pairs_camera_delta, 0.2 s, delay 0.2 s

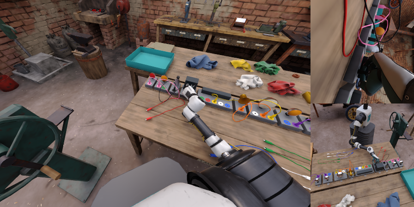R 273 -78 780, 62 -15 77, -68 -59 43, 1, tips 15 36 105, 18 58 108, 6 45 63, -10 43 56, -22 41 51. Base. Camera 1390, 3 -63 -77

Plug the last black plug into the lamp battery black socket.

position x=-14 y=+3 z=-14 rotation rx=-0.3 ry=+0.2 rz=-0.1 grip=+28 thumb thumb_x=+0 thumb_y=-20 thumb_z=+2 index index_x=-2 index_y=+20 index_z=-1 middle middle_x=+0 middle_y=-2 middle_z=+11 ring ring_x=+0 ring_y=-2 ring_z=+9 little little_x=+0 little_y=-2 little_z=+5 | base forward=+0 left=+0 turn_left=+0.0
